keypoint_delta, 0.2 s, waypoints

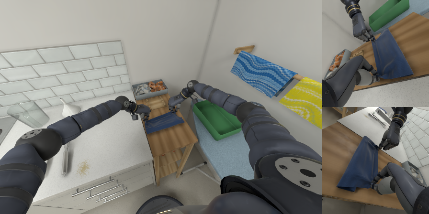R 87 581 518, 0 100 0, -99 0 -14, 0, tips 14 39 125, 17 50 125, 6 45 63, -10 43 56, -22 42 51. L -98 582 453, 1 100 0, -82 1 -57, 0, tips 13 -39 126, 17 -50 125, 7 -45 63, -10 -43 56, -22 -42 51. Base. Head -20 46. Camera 1511, 0 72 70, 100 0 0

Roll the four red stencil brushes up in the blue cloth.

R503500501t503525489i504476488m500500500r500500500l500500500 L502500500t505471489i505523489m500500500r500500500l501501500 B500500500
